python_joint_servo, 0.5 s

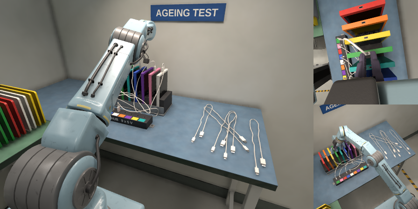R joints -7 60 17 34 -7 93 -106, 739 258 1052, 0 60 -80, 100 0 1, 11. Torso joints 496. Camera -77 -248 1271, 82 34 -45, 38 -92 0
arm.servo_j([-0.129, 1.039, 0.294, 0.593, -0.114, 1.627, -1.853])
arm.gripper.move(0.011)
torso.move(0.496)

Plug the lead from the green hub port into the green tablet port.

arm.servo_j([-0.127, 1.050, 0.298, 0.594, -0.113, 1.628, -1.863])
arm.gripper.move(0.000)
